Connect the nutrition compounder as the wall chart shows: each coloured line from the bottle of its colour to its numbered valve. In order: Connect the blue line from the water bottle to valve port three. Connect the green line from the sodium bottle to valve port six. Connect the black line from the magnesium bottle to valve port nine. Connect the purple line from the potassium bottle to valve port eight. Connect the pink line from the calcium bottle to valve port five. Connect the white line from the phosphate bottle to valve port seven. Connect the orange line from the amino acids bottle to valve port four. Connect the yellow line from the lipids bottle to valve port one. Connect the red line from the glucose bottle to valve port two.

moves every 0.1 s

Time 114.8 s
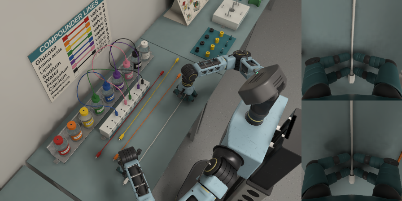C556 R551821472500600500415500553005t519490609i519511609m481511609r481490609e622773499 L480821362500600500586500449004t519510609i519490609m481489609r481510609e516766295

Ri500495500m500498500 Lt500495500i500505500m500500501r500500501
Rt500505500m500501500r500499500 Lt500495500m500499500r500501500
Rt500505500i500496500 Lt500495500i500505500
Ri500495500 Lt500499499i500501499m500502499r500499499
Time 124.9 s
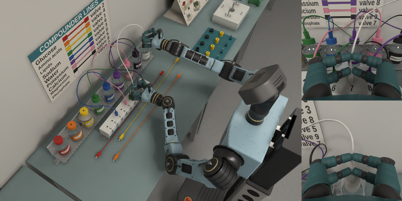C556 R491772545415505553553502585000t519494609i519507609m481508608r481492609e608785489 L478792470415504553553502585000t519506609i519493609m481492608r481508608e534798366

hold
hold
Rt500504497i500493495m500494496r500507495
Ri500494496m500495497r500506496
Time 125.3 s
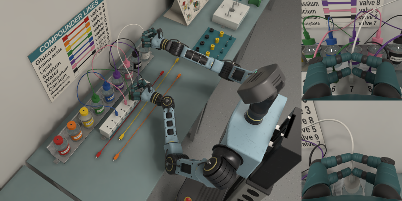C556 R491772545415504553553502585000t519494609i519507609m481508608r481492609e609785489 L478792470415504553553502585000t519506609i519493609m481492608r481508608e534798366

Ri500493495m500494496 Lt500495496i500508494m500508495r500492495
Rr500507495
Rt500501498i500496496m500496497r500504496 L501498498t500498497i500505495m500505496r500495496
R501497497t500496500i500503499m500502500r500498499 Lt500504500i500498499m500499499r500501499
Rt500492500i500507500m500506500r500494500 Lt500508500i500493500m500494500r500506500
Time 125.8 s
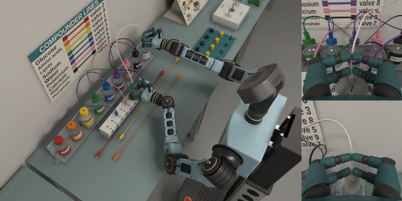C556 R491772545415504553553502585000t519493608i519507609m481509609r481491609e609785489 L478792470415504552553502585000t519507608i519493608m481491609r481509609e534798365

Rt500492500i500508500r500494500 Lt500508501i500492501m500494501r500506501
R501500498i500506501m500505501 Lt500506501m500494501r500506501
Rt500498500r500498500 Lm500497500r500503500
Rm500501500 Lt500501500i500499500m500499500r500501500
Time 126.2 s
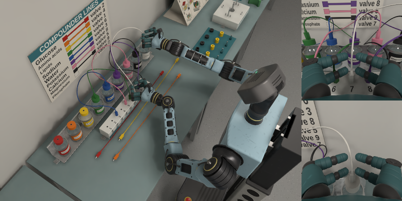C556 R492772545415504553553502585013t519485609i519515609m481515609r481485609e609785489 L478792470415504553553502585013t519515609i519485609m481485609r481515609e534798365

L501500498
R502499497 L502499497
R505498496 L505499495
R510497493 L509498493
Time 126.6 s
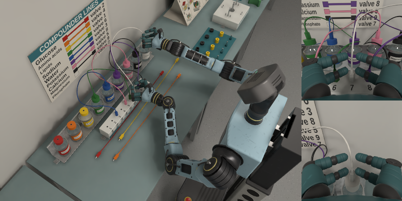C556 R492771544415504553553502585013t519485609i519515609m481515609r481485609e609785489 L479792470415504553553502585013t519515609i519485609m481485609r481515609e534798365

R516496489 L514496490
R524493484 L519491486
R530491480 L522487483500500500500
R533490476501498497500 L523484483497502500500e501506487
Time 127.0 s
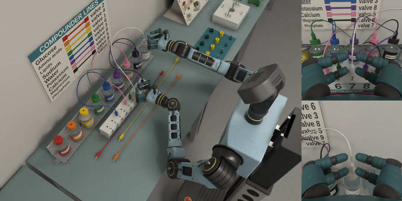C556 R501769539415504553553502585013t519485609i519515609m481515609r481485609e617787490 L486789465415504553553502585013t519515609i519485609m481485609r481515609e536801361

R532491472502495494500 L521484486494505499500e497503488
R524498469503491489500 L517490492489508498500e493500490
R517505468503488485500 L514496498485511496500e490497493
R512512470503486482500 L511502501483513496500
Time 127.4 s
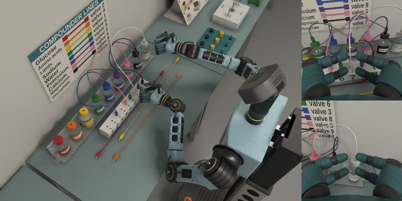C556 R509769530412512546546494589013t519485609i519515609m481515609r481485609e630783494 L492786463420512559560510579013t519515609i519485609m481485609r481515609e535802357

R510515472504486481500 L509505502482514496500
R511517475504485480500 L508507500481514496500
R511517476504485480500 L508508498481514495500
R512517478504485480500 L507509495481515495500
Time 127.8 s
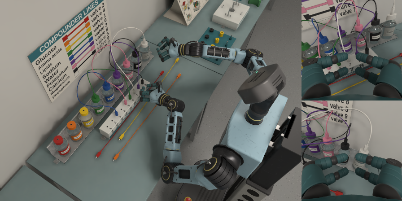C556 R512776520411533531525479595013t519485609i519515609m481515609r481485609e637772500 L495789464433533567574525562013t519515609i519485609m481485609r481515609e530799356

R513518479504485481500 L506510493482515495500
R515518480503485481500 L505510490481515495500
R516518482503485480500 L504510488481514495500e480487494
R517517484504485480500 L503510485481514495500e480486493
